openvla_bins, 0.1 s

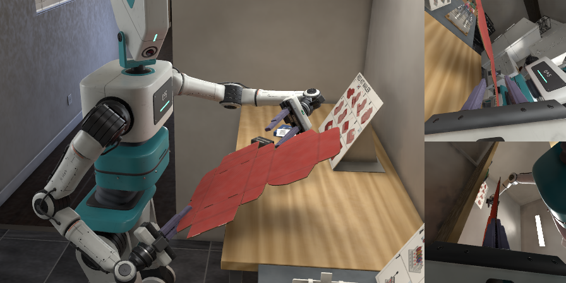R -70 208 1558, 66 -61 44, -59 -78 -20, 3. L 204 -17 1720, -60 52 -60, -50 -84 -23, 55. Base. Camera 830, 1 -92 -38

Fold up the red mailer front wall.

128 128 128 128 128 128 1 128 128 128 128 128 128 109 128 128 128
